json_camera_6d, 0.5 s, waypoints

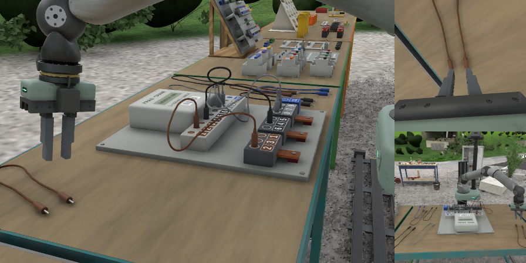R -240 35 710, -11 97 21, 74 -6 67, 22. Base. Camera 1170, -1 -94 -35
{"arm": {"position": [-0.240, 0.035, 0.710], "rotation": [-0.661, -0.225, 0.716, 0.742, -0.058, 0.668], "gripper": 0.022}, "base": [0.000, 0.000, 0.000]}

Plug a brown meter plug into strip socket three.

{"arm": {"position": [-0.238, 0.086, 0.725], "rotation": [-0.725, -0.235, 0.648, 0.689, -0.264, 0.675], "gripper": 0.022}, "base": [0.000, 0.000, 0.000]}
